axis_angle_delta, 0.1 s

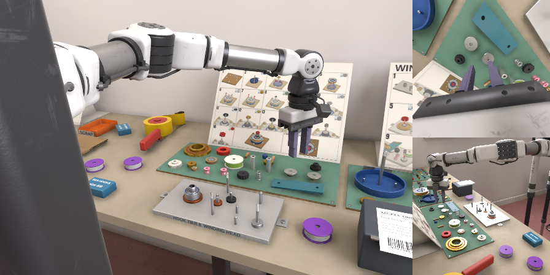R 783 -318 70, -1 0 -100, -69 73 1, 30. Base. Camera 44 -266 411, 89 24 -38, 24 -97 -5

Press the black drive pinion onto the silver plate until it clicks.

position: 2.8 -3.9 -1.4; rotation: -0.29 -0.96 -0.02 0.7
base: 0.0 0.0 0.0
